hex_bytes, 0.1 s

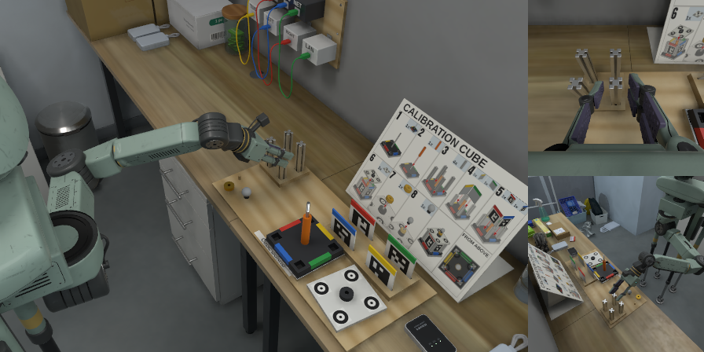R 49 872 1025, 66 63 41, 53 0 -85, 40. Base. Camera 985, 1 68 73, 100 -1 0

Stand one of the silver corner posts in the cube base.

7F97FD819800800800AAB800800800
